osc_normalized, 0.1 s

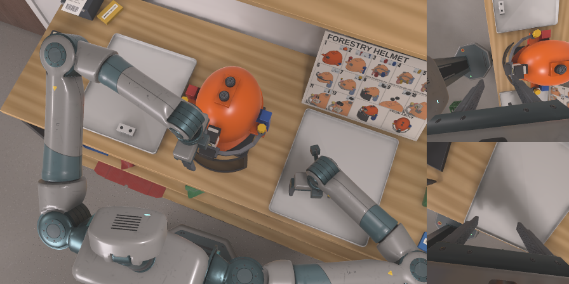R 425 -361 98, 0 0 -100, 25 -97 0, 111. L 376 -14 351, 1 -1 -100, 100 -5 1, 80. Base. Camera 28 -255 1657, 28 15 -95, 32 -95 -6

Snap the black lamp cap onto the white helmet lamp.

[0.000, 0.000, 0.000, 0.000, 0.000, 0.000, -0.73, 0.000, 0.000, 0.000, 0.000, 0.000, 0.000, -0.25, 0.000, 0.000, 0.000]
